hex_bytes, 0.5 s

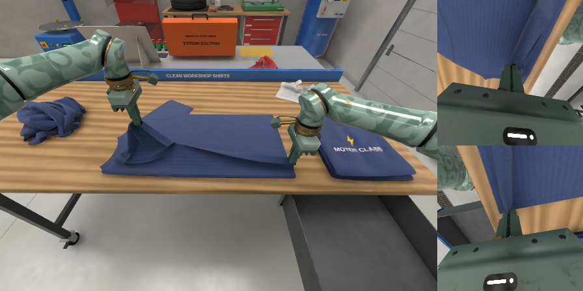R 246 442 371, 0 100 -2, 0 2 100, 4. L -266 352 456, 0 100 1, 0 1 -100, 2. Base. Head 0 46. Camera 1333, 0 72 70, 100 0 0

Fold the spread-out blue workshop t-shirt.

8017C6805800800800FB47FF8397FF800800800FE28327FF800800800
